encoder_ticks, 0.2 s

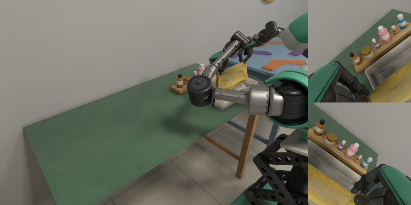R joints 82 60 -49 130 63 -99 60, 473 -188 208, 1 0 -100, 100 -4 1, 0, tips 14 46 122, 26 57 127, 5 61 124, -10 43 56, -22 42 51. L joints 94 31 -65 118 57 -103 72, 484 28 206, 0 0 -100, -100 5 0, 0, tips 15 -36 124, 24 -49 125, 6 -50 125, -10 -43 56, -22 -42 51. Torso joints 185. Base. Camera -155 937 694, 68 -51 -53, -62 -78 -4
2981,2727,1496,3526,2764,926,2733,0,14,46,122,26,57,127,5,61,124,-10,43,56,-22,42,51,3119,2405,1313,3390,2691,874,2862,0,15,-36,124,24,-49,125,6,-50,125,-10,-43,56,-22,-42,51,185,0,0,2048

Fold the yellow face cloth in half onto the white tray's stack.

2981,2726,1495,3525,2762,923,2732,0,19,73,107,20,37,118,5,49,118,-11,43,55,-22,42,51,3117,2410,1314,3392,2692,874,2859,0,20,-72,107,18,-31,116,5,-32,115,-11,-43,56,-21,-42,51,185,-3,-24,2048
